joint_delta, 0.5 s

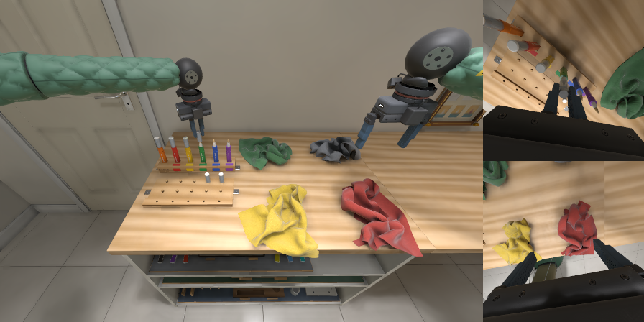R joints 103 78 -83 130 -75 103 -127, 536 -400 260, 0 0 -100, 0 -100 0, 110. L joints 108 42 -104 108 102 -84 -89, 739 143 180, 0 0 -100, 46 -89 0, 17. Torso joints 562. Base. Camera 146 -5 532, 77 -2 -64, -3 -100 0

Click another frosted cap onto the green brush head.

R499500499500498499500500 L479499487505476523506483 T502 B500500500
